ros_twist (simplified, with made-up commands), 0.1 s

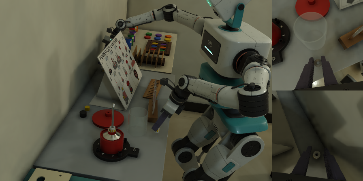R 595 -472 53, 42 32 -85, 60 -80 0, 36. L 399 186 56, 34 -22 -92, -54 -84 0, 21. Base. Camera 701 1246 819, -16 -86 -48, -99 15 7

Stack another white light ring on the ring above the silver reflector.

right_twist: {linear: {x: 0.000, y: 0.000, z: 0.000}, angular: {x: 0.00, y: 0.00, z: 0.00}}
right_gripper: {position: 0.036}
left_twist: {linear: {x: 0.118, y: 0.084, z: 0.173}, angular: {x: 0.00, y: -0.01, z: 0.08}}
left_gripper: {position: 0.000}
cmd_vel: {linear: {x: 0.000, y: 0.000}, angular: {z: 0.00}}
